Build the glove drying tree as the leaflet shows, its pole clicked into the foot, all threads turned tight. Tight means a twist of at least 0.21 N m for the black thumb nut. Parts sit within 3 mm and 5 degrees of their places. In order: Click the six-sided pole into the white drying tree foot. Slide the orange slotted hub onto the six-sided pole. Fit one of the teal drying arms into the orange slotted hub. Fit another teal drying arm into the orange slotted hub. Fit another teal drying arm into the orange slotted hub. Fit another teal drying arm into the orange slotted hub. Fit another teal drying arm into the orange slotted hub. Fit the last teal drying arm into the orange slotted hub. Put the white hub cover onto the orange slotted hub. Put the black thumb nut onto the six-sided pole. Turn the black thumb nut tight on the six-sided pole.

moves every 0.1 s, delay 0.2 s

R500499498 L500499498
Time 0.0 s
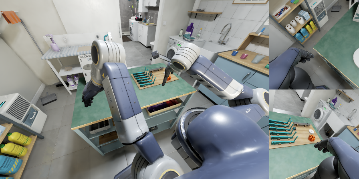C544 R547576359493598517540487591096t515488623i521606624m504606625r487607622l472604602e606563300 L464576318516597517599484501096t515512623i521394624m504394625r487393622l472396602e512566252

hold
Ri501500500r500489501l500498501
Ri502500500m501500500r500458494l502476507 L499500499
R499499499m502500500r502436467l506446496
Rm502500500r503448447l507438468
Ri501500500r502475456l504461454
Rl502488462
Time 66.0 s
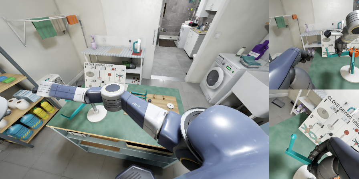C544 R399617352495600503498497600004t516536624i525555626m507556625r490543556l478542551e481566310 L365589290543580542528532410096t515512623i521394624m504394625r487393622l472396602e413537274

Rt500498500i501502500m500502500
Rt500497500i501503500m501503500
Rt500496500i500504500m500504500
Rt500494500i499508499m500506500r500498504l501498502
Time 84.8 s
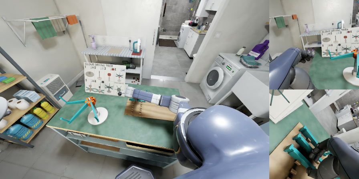C544 R507656385525597500516496599021t515529625i524565626m507565625r490540566l479539559e562599325 L365589290543580542528532410096t515512623i521394624m504394625r487393622l472396602e412537274

hold
hold
Rm500501500
hold
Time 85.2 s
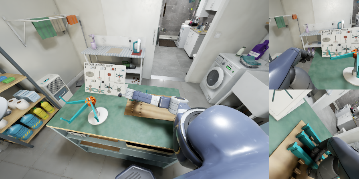C544 R507659385525597500516496599021t515529625i524565626m507564625r490540566l479539559e562600325 L365589290543580542528532410096t515512623i521394624m504394625r487393622l472396602e412537274

Rt500505500i500495500m500496500
Rt500506500i500494500
Ri500494500m500495500
Rt499506500i500494500m500495500
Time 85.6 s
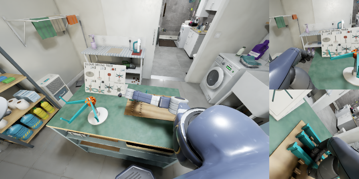C544 R507659385525597500516496599017t515531625i524563626m507563625r490540566l479539559e562600325 L365589290543580542528532410096t515512623i521394624m504394625r487393622l472396602e412537274

Rt499505500i500494500m500495500
Rt500502500i500494500m500495500
Rt501507497i499496498m500498498
Rt502517493i498493496m499494496r500500498l500501498
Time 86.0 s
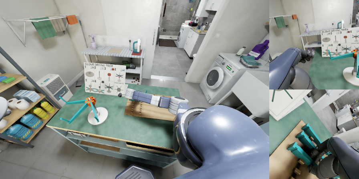C544 R507659385525597500516496599007t515535625i524557626m507558626r490540566l479539559e562600325 L365589290543580542528532410096t515512623i521394624m504394625r487393622l472396602e412537274

Rt503527488i497490494m499491494r500500497l501500497
Rt503526489i497488495m499489495
Rr500500497l501500498
R501495499m499489495r500500497l500500498
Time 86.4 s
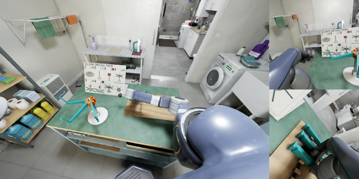C544 R507659385525597500516496599005t515538624i524557625m506557625r490540563l479539557e562600325 L365589290543580542528532410096t515512623i521394624m504394625r487393622l472396602e412537274

R500489499i498487495l500500498
R497480499500498500500r500500497l500500498
R492471497500494500500e502487508
R481462495500486500500r500501497l500501498e502482511
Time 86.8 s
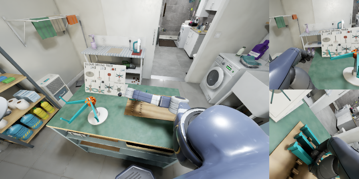C544 R507656385525597501515496599004t515538624i524557625m506557625r490540560l479539555e562600325 L365589290543580542528532410096t515512623i521394624m504394625r487393622l472396602e412537274

R470455493499479500500e500479512
R464451491499475500500e497476513
R462449491500473500500r499501499l500501498e494474514
R461449491500472500500e493474513
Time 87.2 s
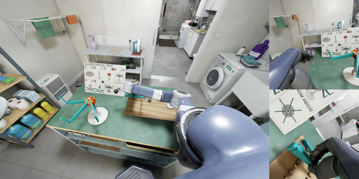C544 R497638383524597506491496600004t515537624i524557625m506557625r491541558l479540553e563593329 L365588290543580542528532410096t515512623i521394624m504394625r487393622l472396602e412537274

R461449491500472500500e491475512
R461449491500472500500r500501499l500501499e487473512
R462451491499472500500e485473511
R461456491499471500500
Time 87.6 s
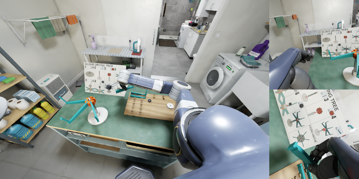C544 R479616380520597516451496587004t515537624i524557625m506557625r490542557l478541551e560581335 L365588290543580542528532410096t515512623i521394624m504394625r487393622l472396602e412537274

R460464490500470501500
R457478490500469501500
R455491490500468500500
R454498490500466500500e469498503
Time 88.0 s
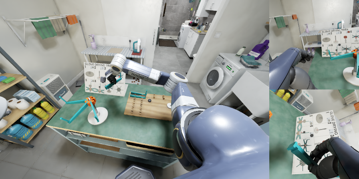C544 R461598376511597522418497557004t515537624i524557625m506557625r490542556l478542550e553571339 L365588290543580542528532410096t515512623i521394624m504394625r487393622l472396602e412537274

R454500491500466500500
R454500491501466500500
R455500490501466500500
R457500491500468500500
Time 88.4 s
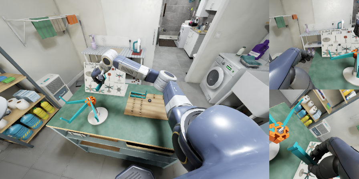C544 R440597372500597525400498509004t515538624i524557625m506557625r490542556l478542550e540569340 L365588289543580542528532410096t515512623i521394624m504394625r487393622l472396602e412537274

R459500492500469500500
R465506492501473501500
R472513494501478501500
R483517496501486500500
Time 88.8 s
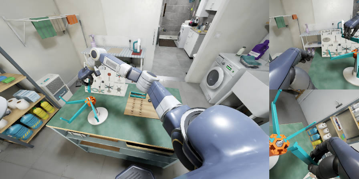C544 R420597369489597522408498462004t515538624i524557625m506557625r490542556l478542550e517567336 L365588289543580542528532410096t515512623i521394624m504394625r487393622l472396602e412537274

R494517497501494500500
R501512499
hold
R503500500500500501500
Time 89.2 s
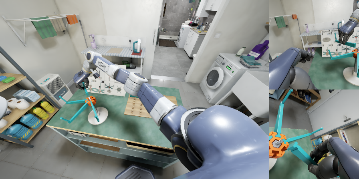C544 R413605367485597520416498446004t515538624i524557625m506557625r490542556l478542550e503565330 L365588289543580542528532410096t515512623i521394624m504394625r487393622l472396602e413537274

hold
hold
R503500498
R504502497500501501500
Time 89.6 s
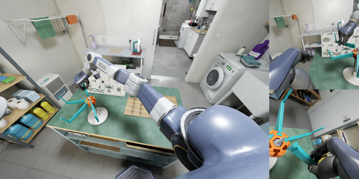C544 R413605368485597520416498446004t515538624i524557625m506557625r490542556l478542550e503566330 L365588289543580542528532410096t515512623i521394624m504394625r487393622l472396602e412537274

R505505497
R504506497
R503505498500500501500
R502505498
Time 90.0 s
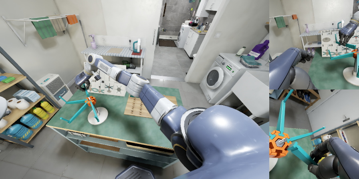C544 R414607367484597520415497447004t515538624i524557625m506557625r490542556l478542550e505568331 L365588289543580542528532410096t515512623i521394624m504394625r487393622l472396602e412537274

R502504499
R502503499
R502502499
hold
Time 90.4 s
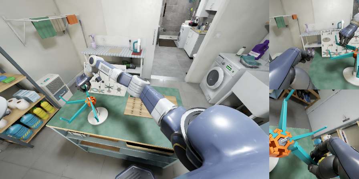C544 R414609367483597520415496447004t515538624i524557625m506557625r490542556l478542550e506570331 L365588289543580542528532410096t515512623i521394624m504394625r487393622l472396602e413537274

hold
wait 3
R503499498
R504499498
hold
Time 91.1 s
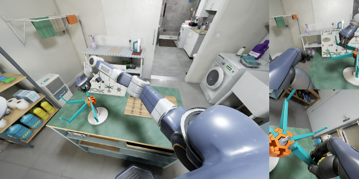C544 R414610367483597520415496447004t515538624i524557625m506557625r490542556l478542550e506571331 L365588289543580542528532410096t515512623i521394624m504394625r487393622l472396602e412537274

hold
hold
R502501499501500500500e501498499
R502504499502500501500e503500501
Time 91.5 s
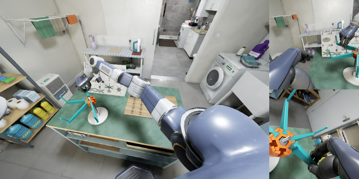C544 R414610367483597520415496447004t515538624i524557625m506557625r490542556l478542550e507571331 L365588289543580542528532410096t515512623i521394624m504394625r487393622l472396602e412537274

R502507498502500501500
R503509498502500501500
R502509499502500502500
R502508498
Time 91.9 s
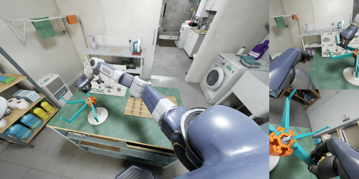C544 R414612367483596522415497447004t515538624i524557625m506557625r490542556l478542550e508572332 L365588289543580542528532410096t515512623i521394624m504394625r487393622l472396602e412537274

R502503498501500501500
hold
hold
Rt503518493i497490496m500491496r500501500
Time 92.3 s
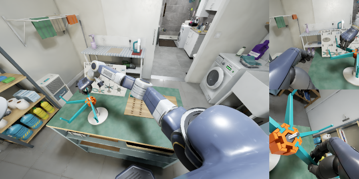C544 R414616367481595524415496447004t515538624i524557625m506557625r490542556l478542550e510575332 L365589289543580542528532410096t515512623i521394624m504394625r487393622l472396602e412537274

Rt501506498i499496499m500497499r500501500
Rt500499500i500501500m500501500r500499500
R502499499t500498500i501502500m499502500r500499500
Rt500497500i500504500m500504500
Rt500497500i500504500m500504500
Rt500494500i500506500m500505500r500500503l501498502
Rr500499504l501498505
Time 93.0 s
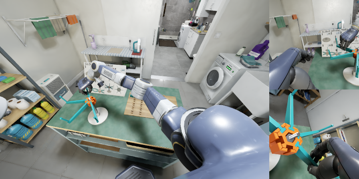C544 R414616367481595524415497447010t515535624i524559625m506560625r490542556l478542550e510575332 L365588289543580542528532410096t515512623i521394624m504394625r487393622l472396602e412537274

Rr500499507l500499504
Rl500499506
Rr500499504
Rr500499503l501499504
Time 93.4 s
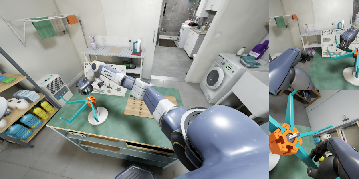C544 R414616367481595524415497447021t515529624i524565625m506564625r490541560l479540554e510575332 L365588289543580542528532410096t515512623i521394624m504394625r487393622l472396602e412537274

R502498499r500500502l500500502
R502493499
R503488499500501500500r500500501
R509483501500506500500
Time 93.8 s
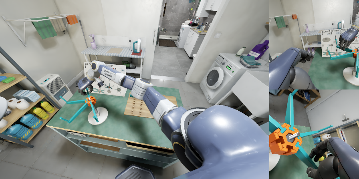C544 R414615367481595524415497447021t515529624i524565625m506564625r490540565l479539559e510575332 L365588289543580542528532410096t515512623i521394624m504394625r487393622l472396602e412537274

R518482505500512500500
R531488509499521500500
R542495511499528500500e548506512
R547498512499531500500e550503509
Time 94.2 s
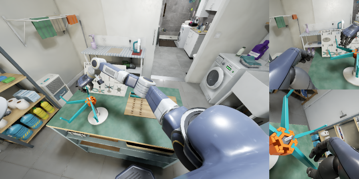C544 R418609368483595526411497455021t515529624i524565625m506564625r490540566l478539560e516574335 L365589289543580542528532410096t515512623i521394624m504394625r487393622l472396602e413537274

R548500512499532500500
R547500513498533500500
R547499513498534500500
R547499513499534500500
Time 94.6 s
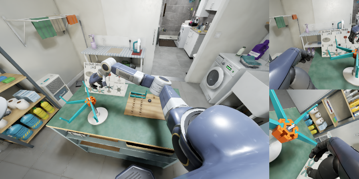C544 R437608374496595530400496499021t515529624i524565625m506565625r490540566l478539560e537576338 L365588289543580542528532410096t515512623i521394624m504394625r487393622l472396602e412537274

R547501514499533501500e525498498
R547508514499533501500
R547516514499533500500
R545528514499532500500
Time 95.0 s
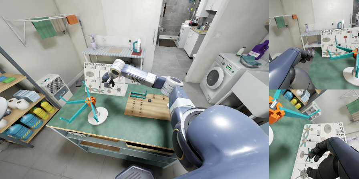C544 R458608380509596526412496548021t515529624i524565625m506565625r490540566l478539560e552577338 L365588289543580542528532410096t515512623i521394624m504394625r487393622l472396602e412537274

R544537514499532500500e511519491
R545542513499532500500e509521490
R546543513500531500500e507521490
R545544513500531500500e504521490
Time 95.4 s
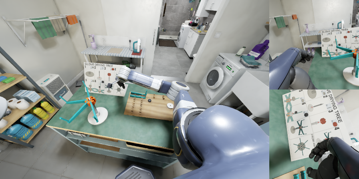C544 R479620386519597518445496584021t515529624i524565625m506565625r490540566l478539560e559583334 L365588290543580542528532410096t515512623i521394624m504394625r487393622l472396602e412537274

R544543514500531501500e500520490
R541542512500528501500e497518491
R535539510500524500500e495515493
R523529506500516500500
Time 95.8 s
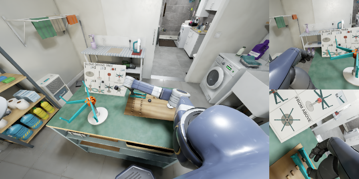C544 R499639392524597506490496599021t515529624i524565625m506565625r490540566l478539560e561593329 L365588290543580542528532410096t515512623i521394624m504394625r487393622l472396602e412537274

R510518502500507500500
R503507500
hold
R500499498
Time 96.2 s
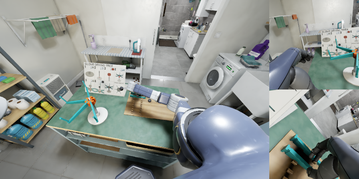C544 R509652396524597500515496599021t515529624i524565625m506565625r490540566l478539560e560598327 L365588289543580542528532410096t515512623i521394624m504394625r487393622l472396602e412537274

hold
hold
hold
R499499500
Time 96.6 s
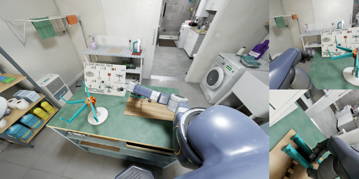C544 R509653395524597500515496599021t515529624i524565625m506565625r490540566l478539560e560598327 L365588290543580542528532410096t515512623i521394624m504394625r487393622l472396602e412537274

hold
hold
hold
R500502499501501500500
R500506499
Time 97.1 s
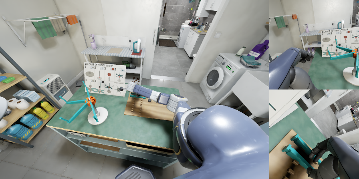C544 R509653396524597500515496599021t515529624i524565625m506565625r490540566l478539560e560598327 L365588290543580542528532410096t515512623i521394624m504394625r487393622l472396602e412537274

R500510498
R501511499
R501509499
R500506499
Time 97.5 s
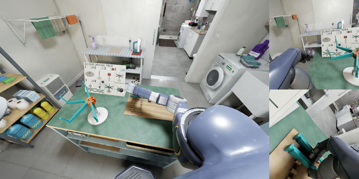C544 R509656396524597501516495599021t515529624i524565625m506565625r490540566l478539560e559599326 L365588290543580542528532410096t515512623i521394624m504394625r487393622l472396602e412537274

R500503499
hold
hold
Rt500505500i500495500m500496500
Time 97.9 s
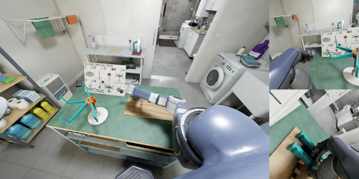C544 R509659396524597501516495599021t515529624i524565625m506564625r490540566l478539560e558600326 L365588290543580542528532410096t515512623i521394624m504394625r487393622l472396602e412537274

hold
Rt500505500i500494500m500495500
R501499499t500504500i500494500m500495500
Rt500504500i500494500m500495500
Rt500504500i499494500m500495500
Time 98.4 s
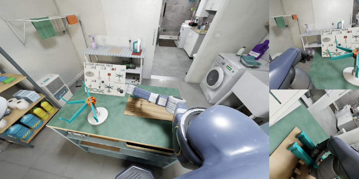C544 R509659396524597501516495599012t515533624i524560626m506560625r490540566l478539560e558600326 L365588290543580542528532410096t515512623i521394624m504394625r487393622l472396602e412537274

Rt500504499i499497499m500498499
Rt501514495i498493497m500495497r500500498l501500498
Rt503523490i497490495m499491494r500500497
Rt503526489i497488495m499489494l501500497
